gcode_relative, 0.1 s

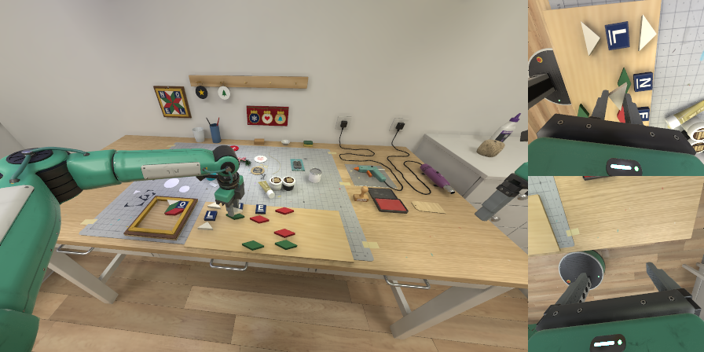R 408 -525 262, 0 0 -100, 0 -100 0, 110. L 568 126 77, 0 -1 -100, 95 -32 1, 28. Base. Camera 141 1 560, 79 3 -61, 3 -100 0

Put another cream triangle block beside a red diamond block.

T2 G91 G1 X1.7 Y28.8 Z-0.1 A-0.2 B-0.1 C-9.4 S23.5
